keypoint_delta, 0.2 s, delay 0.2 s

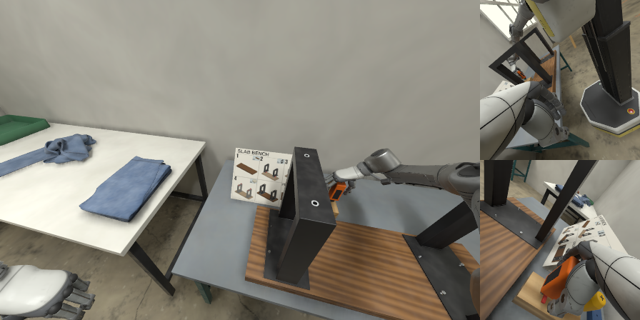R 469 597 523, 0 100 0, -97 0 23, 68, tips 12 9 134, 25 94 135, 6 93 135, -11 94 131. L -367 471 75, 0 100 0, -100 0 -9, 22, tips 15 -32 134, 26 -70 135, 7 -69 135, -11 -44 71. Base. Head -2 37. Camera 1421, 0 61 79, 100 0 0

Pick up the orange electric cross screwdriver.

R500500500491500502509500498t501504500i500494501m500495500r500495500 L500500500496500500504500501t500500500i500500500r500500499 B500500500
